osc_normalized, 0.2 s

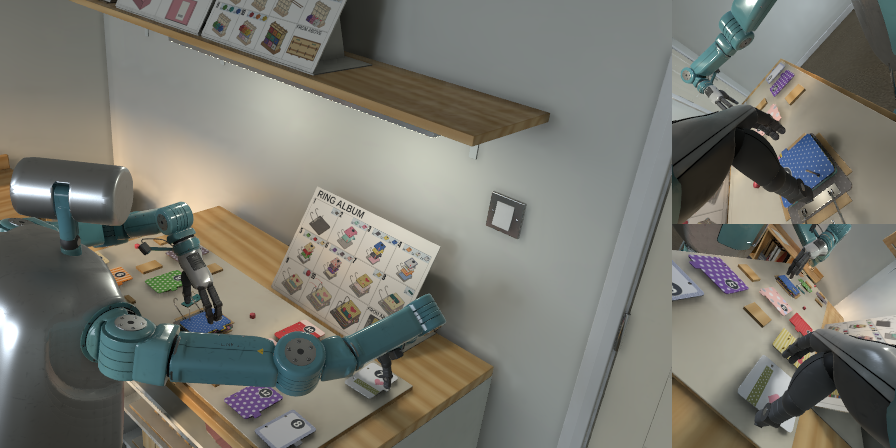R 588 -411 52, 0 1 -100, -7 100 1, 87, tips 15 -4 124, 21 98 125, 5 98 125. L 424 -9 72, 5 -1 -100, 0 100 -1, 88, tips 15 4 124, 21 -99 125, 4 -98 126. Base. Camera -363 -1175 1005, 65 62 -44, 71 -70 8

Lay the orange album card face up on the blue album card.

[0.000, 0.000, 0.000, 0.000, 0.000, 0.000, -0.82, 0.000, 0.000, 0.000, 0.000, 0.000, 0.000, 0.000, 0.000, 0.000, -0.031, 0.151, 0.047, -0.001, 0.011, -0.013, -0.82, 0.000, 0.000, 0.000, 0.000, 0.000, 0.000, 0.000, 0.000, 0.000, 0.000, 0.000, 0.000]
